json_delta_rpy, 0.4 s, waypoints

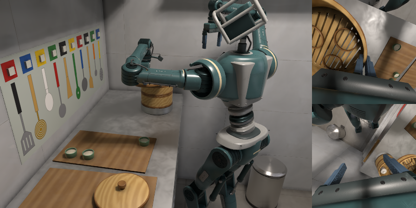R 278 -79 451, 0 0 -100, 0 100 0, 110. L 432 270 260, -1 1 -100, -77 64 2, 8. Base. Camera -636 999 711, 73 -55 -41, -60 -80 1

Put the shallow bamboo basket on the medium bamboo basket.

{"right": {"position": {"x": -0.3, "y": -0.1, "z": -0.1}, "rotation": {"roll": 0.1, "pitch": 0.0, "yaw": 0.0}}, "left": {"position": {"x": 51.9, "y": -79.7, "z": -2.4}, "rotation": {"roll": -0.4, "pitch": -0.3, "yaw": -13.0}, "grip": 0.00}, "base": {"forward": 0.0, "left": 0.1, "turn_left": 0.0}}
